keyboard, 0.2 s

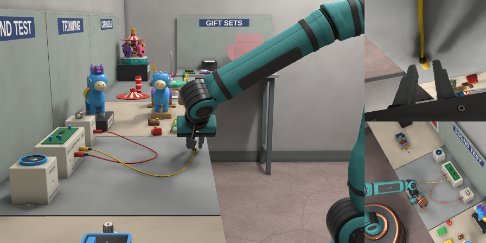R 36 366 1284, -3 74 67, -100 0 -4, 24. Camera 389, 0 22 97, 100 0 0

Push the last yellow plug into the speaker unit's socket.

> f3 w1
